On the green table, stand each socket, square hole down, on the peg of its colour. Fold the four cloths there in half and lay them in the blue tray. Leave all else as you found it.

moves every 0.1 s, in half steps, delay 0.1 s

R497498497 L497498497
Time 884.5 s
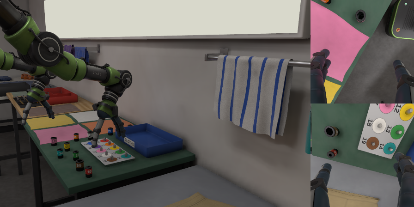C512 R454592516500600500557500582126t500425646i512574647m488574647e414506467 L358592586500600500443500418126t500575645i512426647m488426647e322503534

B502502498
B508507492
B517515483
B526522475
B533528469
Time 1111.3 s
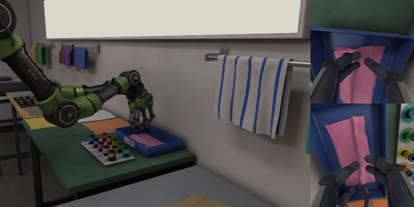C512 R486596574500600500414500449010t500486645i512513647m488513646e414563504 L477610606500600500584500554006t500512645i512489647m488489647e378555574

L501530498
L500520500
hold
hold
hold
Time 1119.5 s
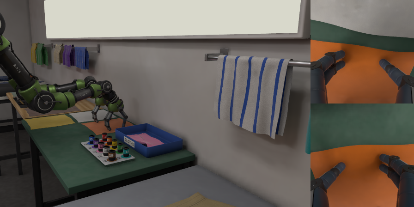C512 R444616637500600500416500446070t500456645i512543647m488543647e370565564 L419616676500600500583500556070t500544645i512457647m488457646e322565638

hold
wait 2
R500502500 L498502499
R500504500 L498504499
R498506499 L498506499
R498506499
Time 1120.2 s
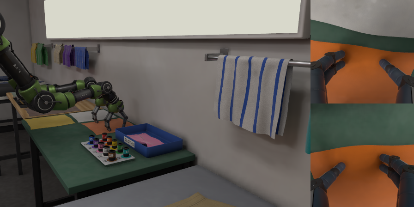C512 R444617637500600500416500446070t500456645i512543647m488543647e370565564 L419617676500600500583500556070t500544645i512457646m488457646e322565638

hold
hold
R498506499
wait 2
Rt500508500i500492500m500492500 Lt500491500i500509500m500509500
Rt500512500i500488500m500488500 Lt500488500i500512500m500512500
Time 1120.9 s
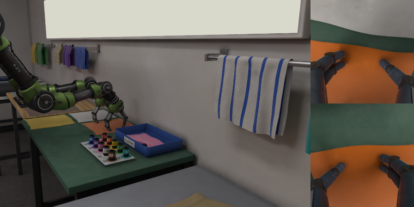C512 R444617637499600500416500446070t500456645i512543647m488543647e371565565 L419617676500600500583500556070t500544645i512457646m488457646e323565638

Rt500512500 L500504500t500488500i500512500m500512500
Rt500512500i500488500m500488500 Lt500488500i500500501m500512500
Rt500512500i500488500m500488500 Lt500488500i500499500m500512500
R500506498t500512500i500500499m500488500 Lt500498500i500502500m500501500
Rt500505499i500495499m500496499 Lt500492498i500513499m500506499
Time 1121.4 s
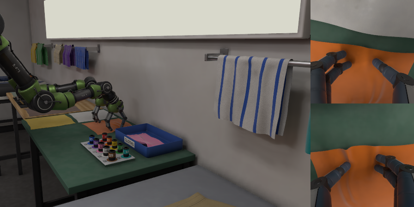C512 R444617637500600500416500446047t500469646i512535647m488531647e371565565 L419617676500600500583500556044t500528645i512459647m488473647e323565638

R497506497t500515495i500486497m500489497 Lt500482494i500522497m500513496
Rt500524490i500478495m500482494 Lt500476490i500528495m500519494
Rt500524490i500480495m500480494 Lt500481492i500526495m500516495
R500502500t500517493i500484496m500483495 Lt500488495i500517496m500513496
Rt500507499m500491498 L498500499t500496501i500508499m500506500
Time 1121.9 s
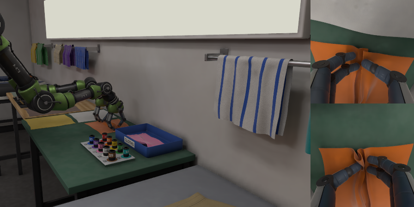C512 R444618637500600500416500446003t500493638i512515643m488512642e370565564 L419618676500600500583500556001t500504637i512482643m488491641e323565638

R498500499t500501503i500498501m500496500 L498500499t500503504i500501501m500501502
R498504499t500498504i500501502m500498501 L498502499t500505505i500497503m500499503
Rt500496504i500502502m500499502 L498502499t500505505i500496503m500498502
Rt500495503m500500501 L498504499t500505504i500495503m500497502
Rt500496502m500501501 Lt500504503m500497502
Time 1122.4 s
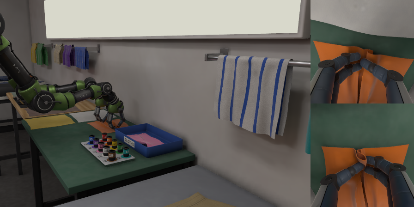C512 R444618637500600500416500446000t500494641i512512644m488510644e370565564 L419618676500600500583500556000t500505640i512488643m488494643e322565638

Rt500496502i500503502 L498506499
Ri500504502m500502502 Lt500504502m500497502
Rt500496502m500503502
Ri500504502 Lt500505502i500495502m500496502
Rt500496502i500504502 Lt500505503i500494503
hold
R498506499 L498506499
Li500495502
L498506499m500497502
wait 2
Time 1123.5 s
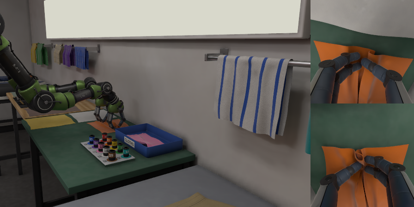C512 R444617637500600500416500446005t500490643i512513645m488511645e371565565 L419617676501600500583500556000t500507643i512487644m488493645e322565638

Rt500502500i500500501m500498500 L498498499
Rt500510496i500494498m500492498 L498490499
Rt500518491i500487495m500485494 L498482499
Rt500518490i500485494m500483493 L500476500500502500500
L500474500t500506500i500501500m500494500
L502476501t500510500i500497500m500490500
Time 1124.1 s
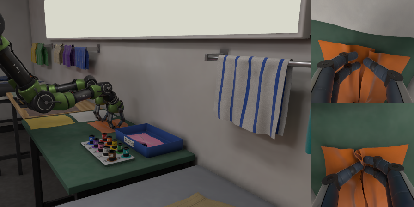C512 R444618637500600500416500446000t500494642i512510644m488510645e370565564 L419615676500600500583500556007t500511645i512483646m488490646e322565638

L502484501t500509500
L502492501
hold
hold
R500498500
hold
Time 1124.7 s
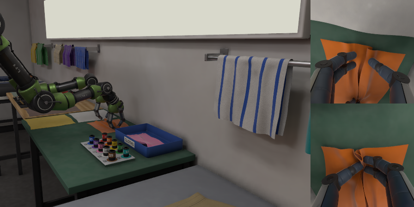C512 R444618637500600500416500446000t500494643i512510644m488510645e370565564 L419612677500600500583500556023t500521645i512480646m488480646e323565638

hold
R498500499t500518490
hold
Lt500506500i500494500m500493500
Ri500486494 Lt500507500i500493500
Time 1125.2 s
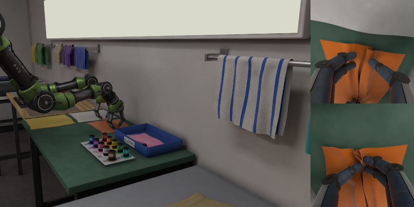C512 R444617637500600500416500446000t500493643i512510644m488509645e370565564 L419612677500600500583500556024t500521645i512480646m488480646e323565638

Lm500494500
hold
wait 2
L500500498
L500504500
L502510500
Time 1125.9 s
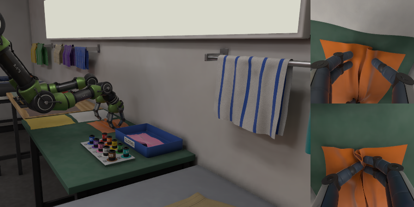C512 R444617637500600500416500446000t500493643i512510644m488509645e370565564 L419612677500600500583500556038t500528645i512473646m488473646e323565638

L502514500
L504516501
L504516501
L502514500
L502508500
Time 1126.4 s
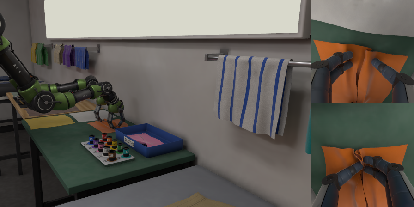C512 R444617637500600500416500446000t500493643i512510644m488509645e370565564 L420615677500600500583500556038t500528645i512473646m488473646e324564638

hold
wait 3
L498500499
L498502499
hold
L498502500
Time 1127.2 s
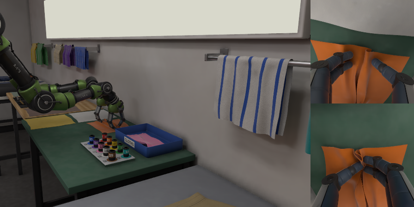C512 R444617637500600500416500446000t500493643i512510644m488509645e370565564 L421617677500600500583500556038t500528645i512473646m488473646e324564638

hold
Li500499501
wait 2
L498502499t500495500i500504500m500504500
Li500505500
Lt500495500m500505500
Lt500495500i500505500m500505500
L500500500t500495500i500505500m500505500
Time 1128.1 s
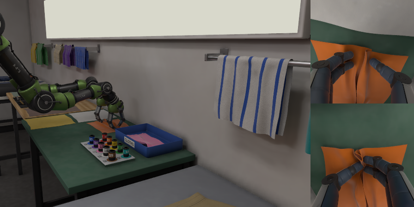C512 R444617637500600500416500446000t500493643i512510644m488509645e370565564 L421617677500600500583500556031t500523645i512474647m488476646e324564638

Lt500495500i500501500m500505500
L500502500t500495500m500505500
Lt500495500m500505500
Lt500495500i500501500m500505500
Lt500495500m500505500
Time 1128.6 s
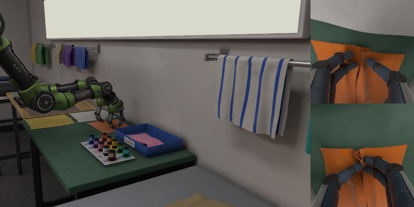C512 R444617637500600500416500446000t500493643i512510644m488509645e370565564 L421617677500600500583500556021t500517645i512474647m488483646e324564638

Lt500495500m500505500
Lt500495500m500505500
L498500500t500495500m500505500
Lt500495500m500506500
Lt500494500m500506500
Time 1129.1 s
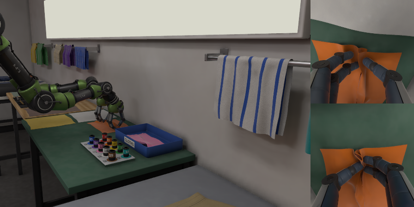C512 R444617637500600500416500446000t500493643i512510644m488509645e370565564 L421617677500600500583500556010t500509646i512474647m488489647e324564638

L498502499t500494500m500506500
Lt500494499m500507499
Lt500493497i500504499m500506498
Lt500483491i500512497m500514494
L498502499t500475485i500519494m500520490
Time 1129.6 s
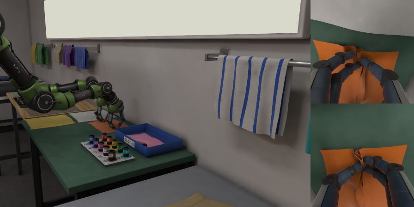C512 R444617637500600500416500446000t500493643i512510644m488509645e370565564 L421617677501600500583500556004t500505647i512477646m488492648e324564638

Lt500474483i500518494m500523488
hold
Lt500475484m500524488
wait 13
R498496500 L498498499
R498490500 L497492497
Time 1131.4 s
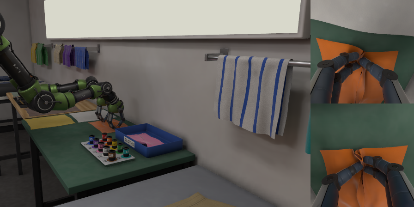C512 R444617637500600500416500446000t500493643i512510644m488509645e370565564 L421616677501600500583500556000t500503645i512486644m488491648e324564638

R499478502 L497482497
R499468502 L497470495500498502500
R499458502 L497460495
R499454502 L499454494
R499450502 L499452496
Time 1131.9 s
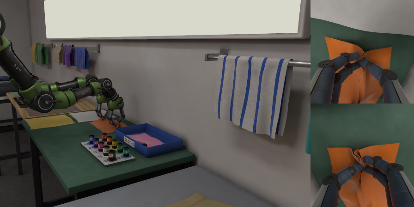C512 R444613638500600500416500446000t500493643i512510644m488509645e371565565 L421612676500600500583500556000t500502645i512487644m488491648e324564638

R498450500 L500450498
R500450500 L498450499
R500450500 L498450499
R500450500 L497450497
R500448498 L497452497
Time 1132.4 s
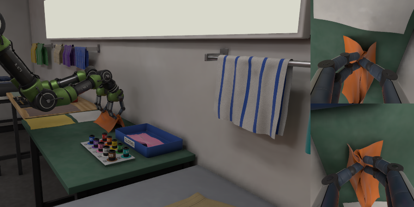C512 R444601638500600500416500446000t500493643i512510644m488509645e372564566 L421600676500600500583500556000t500502645i512487644m488491648e326563638

R500450498 L497452497
R500450498 L499452496
R503450495 L502452493
R506452490 L505452488
R508456484500502500500 L508456484
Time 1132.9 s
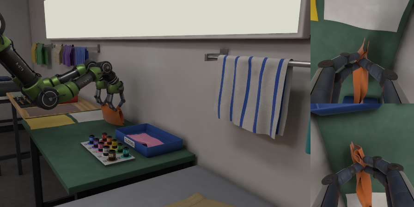C512 R445590638500600500416500446000t500493643i512510644m488509645e374562568 L421589675500600500583500556000t500502645i512487644m488491648e328561639

R511458477500504500500 L511460479
R516462473500506500500 L516464473500502500500
R519466469500506500500 L519468469
R521470468500506500500 L521470466
R523470466500506500500 L521470466
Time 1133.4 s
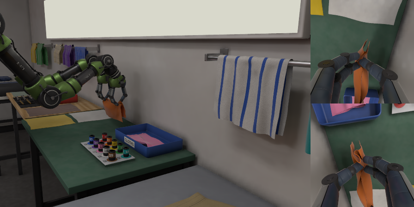C512 R449581633500600500414500449000t500493643i512510644m488509645e377560568 L425581670500600500583500556000t500502645i512487644m488491648e332559638

R523472466498506500500 L521472466
R521472466498506500500 L521472466500502500500
R519474469500506498500 L520474471
R516476473500506498500 L516478473
R512482481 L510484481
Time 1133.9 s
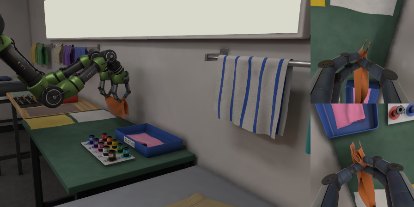C512 R454575625500600500412500453000t500493643i512510644m488509645e380559567 L430576663499600500584501555000t500502645i512487644m488491648e338555636

R507488486500502500500 L505488488
L502494493
R499496496
L498498499
hold
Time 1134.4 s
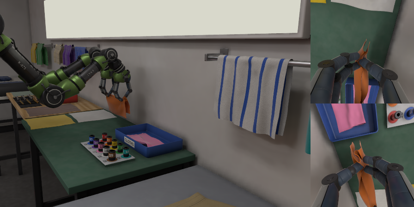C512 R456573623500600500411500454000t500493643i512510644m488509645e381559566 L431574660499600500584500555000t500502645i512487644m488491648e339554635

hold
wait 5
B500496500
B500488500
B500477500
B500466500
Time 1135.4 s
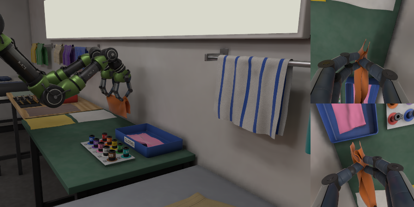C512 R456573622500600500411500454000t500493643i512510644m488509645e382559564 L432574659500600500584500555000t500502645i512487644m488491648e341554633

B500456500
B500449500
B499443500
B499439500
B500437501
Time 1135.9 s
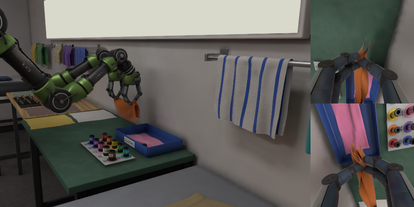C512 R472574598500600500411500454000t500493643i512510644m488509645e396559544 L447574635500600500584501555000t500502645i512487644m488491648e354554612

B500438501
B500440500
L498498500 B500444500
B500451500
B499459500
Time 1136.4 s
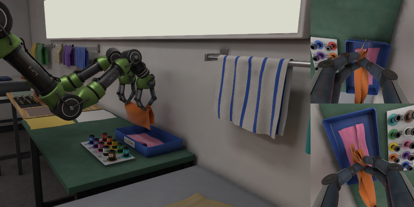C512 R490574571500600500411500454000t500493643i512510644m488509645e414559516 L465574608499600500583501555000t500502645i512487644m488491648e372554585

R493496506 B499468500
B500478500
B500490500
hold
hold
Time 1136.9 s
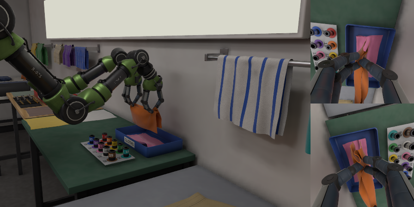C512 R496573560500600500411500454000t500493643i512510644m488509645e422559504 L472574597499600500583500555000t500502645i512487644m488491648e380554572

hold
hold
hold
hold
hold
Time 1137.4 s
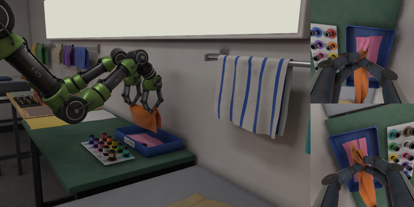C512 R496573561500600500411500454000t500493643i512510644m488509645e422559504 L471574598499600500583500555000t500502645i512487644m488491648e380554572

R496498501
hold
hold
hold
hold
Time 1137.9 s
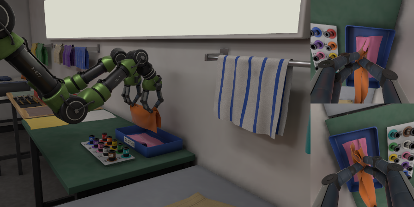C512 R496573561500600500411500454000t500493643i512510644m488509645e422559504 L471574598500600500583500555000t500502645i512487644m488491648e380554572

R500500500 L500500500
R503502503501500498500 L503502503501500498500
R510506508501500496500 L510506508503500495500
R517510512503500495500 L515510513503500495500
R522514515504500493500 L522514515504500493500
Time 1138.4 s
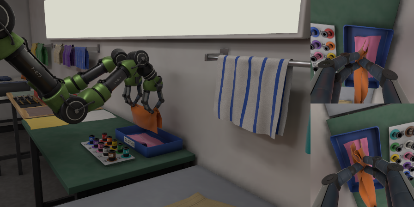C512 R497574562502600500411502454000t500493643i512510644m488509645e422559504 L473575599501600501583499555000t500502645i512487644m488491648e380554572

R525516519504500493500 L527514518504500493500
R527518518504500491500 L527516518506502490500
R527518518504500491500 L527516520506502490500
R527520518504500491500 L525520519506500490500
R525522517504500491500 L525520519504500491500
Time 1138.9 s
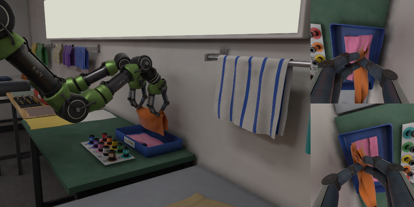C512 R503578566507600503411507454000t500493643i512509644m488509645e423558505 L479578603506600504584493554000t500502645i512487644m488491648e380553573

R522524515504500491500 L522524515504500493500
R520528514504502493500 L520528514504500493500
R517532512504502493500 L517532512504500493500
R515532511504500493500 L515534511
R511532510 L511532510503500495500
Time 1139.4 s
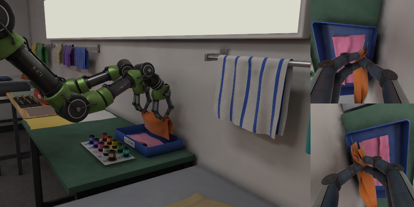C512 R509585570513599506412514455000t500493643i512509644m488509645e423557505 L485585607512599508583486554000t500502645i512487644m488491648e381552574

R510528508503500495500 L508528508503500495500
R507520504 L505520505
R503512503 L503514503501500498500
R500506500 L500504502501500498500
hold
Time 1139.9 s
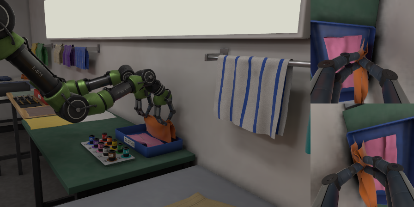C512 R511590571515599508412517455000t500493643i512509644m488509645e423558505 L487590609514599509583483554000t500502645i512487644m488491648e381552574

L498498499
hold
hold
hold
R498500499 L496502499
R496502499 L496504499
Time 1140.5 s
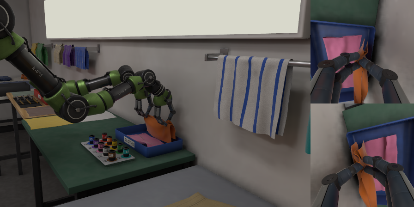C512 R511591571515599508412517455000t500493643i512509644m488509645e422558504 L487591608515598510583482554000t500502645i512487644m488491648e381552574

R493508498 L493510498
R491514496 L491514496
R488520493 L488520493
R486524493 L488522493500500502500
R486524493 L486524491499500502500
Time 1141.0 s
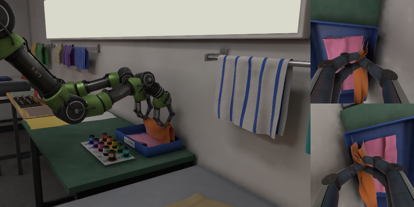C512 R511593571515599508412517455000t500493643i512509644m488509645e421559503 L486593608515598510583482554000t500502645i512487644m488491648e379554573

R486524491499500502500 L486526491
R486524491 L486526491499500502500
R486524491499500502500 L486524491499500502500
R486524491499500502500 L484524492497500505500
R483524490499500504500 L483524490
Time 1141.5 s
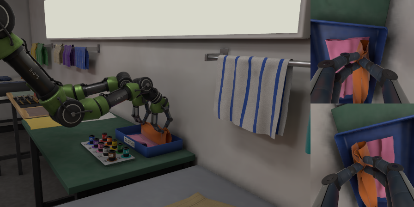C512 R508599569514599507412516455000t500493643i512509644m488509645e419561502 L484599606513599509583484554000t500502645i512487644m488491648e377556573

R483522490497500505500 L481524490497500505500
R481522488497500505500 L481522488497500505500
R481520488497500505500 L481520488497500505500
R481520488497500505500 L481520488497500505500
R481518488498500507500 L481520488497500505500
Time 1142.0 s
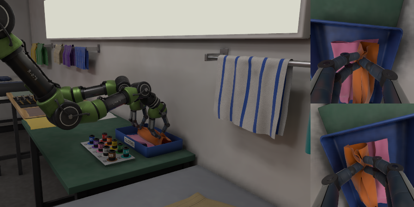C512 R504605566511599505411512455000t500493643i512509644m488509645e417563500 L480605604509599506583489554000t500502645i512487644m488491648e375557572

R480518486498500507500 L480518486495500505500
R478518487498500507500 L478518487495500505500
R478516487497500505500 L478516487495500505500
R476514487496500507500 L476514487496500507500
R476514485496500507500 L476512485496500507500
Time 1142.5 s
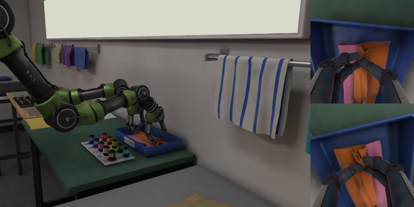C512 R500609564506600503411507455000t500493643i512509644m488509645e415565498 L476609601506600503584494554000t500502645i512487644m488491648e373559571

R478512487498500507500 L478512487498500507500
R481510488497500505500 L480512486497500505500
R486506491 L486506491
R490504494499498502500 L488504495499500502500
hold
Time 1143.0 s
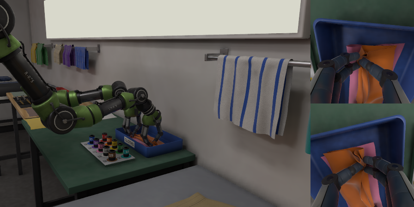C512 R495612561501600501411501455000t500493643i512509644m488509645e413566497 L471613598501600501584499555000t500502645i512487644m488491648e371561570

hold
R498498499
hold
L498498499
Ri500487494 Lt500477485i500510496
R496498499t500510495i500493497m500490496 L496498499t500487491i500506498m500515492
R493498498t500495501i500504501m500503500 L495498497t500506498i500497501m500499497
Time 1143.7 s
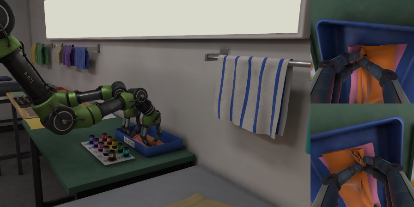C512 R495613560500600500411501454000t500493643i512510644m488509645e413566496 L470613598500600500584500555000t500502645i512487644m488491648e371561570

R491498496t500484502i500512502m500513501 L493498496t500520501i500491503m500487499
R490498494t500482503i500514502m500515501 L490498494t500522502i500490503m500485500
R490498494m500511501 L488496495
R490496494t500495501i500505501 L488496495t500507500m500494500
R490494494i500501500 L490494494t500501500i500499500m500499500
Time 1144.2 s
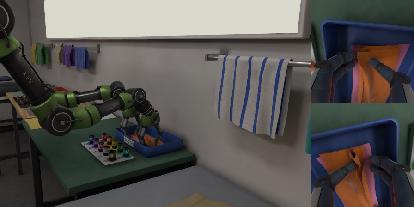C512 R493613560500600500411501454028t500477645i512522646m488522646e412567496 L469613597500600500584500555028t500523646i512478647m488478647e369562570

R490494494 L490494494
R491496496 L491494496
R491496496 L493496496
hold
Ri500502501
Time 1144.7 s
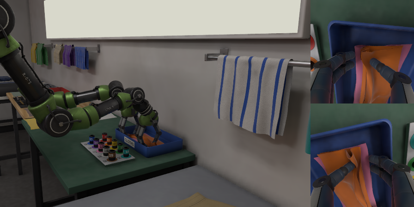C512 R492612559500600500411501454029t500476646i512521646m488523646e410568495 L468612596500600500584500554030t500524646i512477647m488477647e368563569

Ri500503501 L496498499
Ri500504501
hold
Ri500504501 Lm500499500
Rt500494500i500512501m500506501
R500496500500502500500t500493500i500515500m500507500
R502494501i500515500m500506500
R507492502i500512500
R511492502i500508500
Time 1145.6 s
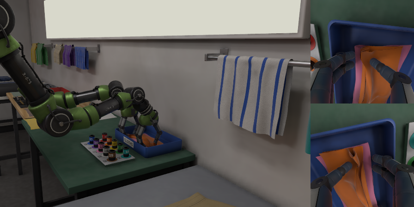C512 R492612559500600500411500454041t500470646i512529647m488528647e411568495 L467612596500600500584500555030t500524646i512477647m488477647e368563569

R515490503
R518492506i500500499
R520494507i500494500
R520498507i500493500
R520498507
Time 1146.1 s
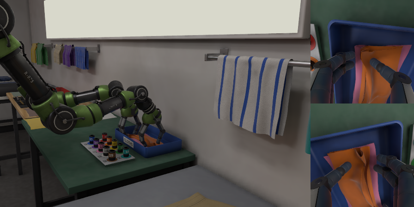C512 R496610560500600500411500455047t500469646i512536646m488530647e414566497 L467612595500600500584500555030t500524646i512477647m488477647e368563569

R520498507
R520498507
R520500507
R518504506
R513512503
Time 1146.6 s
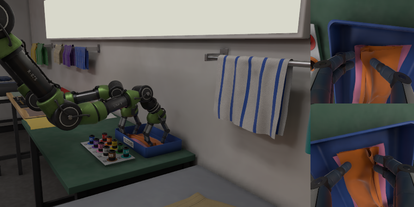C512 R501610562500600500411500455045t500469646i512531646m488530647e418563499 L467612596500600500584500555030t500524646i512477647m488477647e368563569

R507514502
R502514500
R498510500
R498506499
R498504499498500500500
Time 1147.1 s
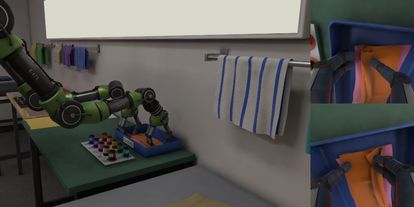C512 R503613562500600500411500455044t500469646i512531646m488530646e419562500 L467612596500600500584500555030t500524646i512477647m488477647e368563569

R498504499
hold
Rm500502501
hold
hold
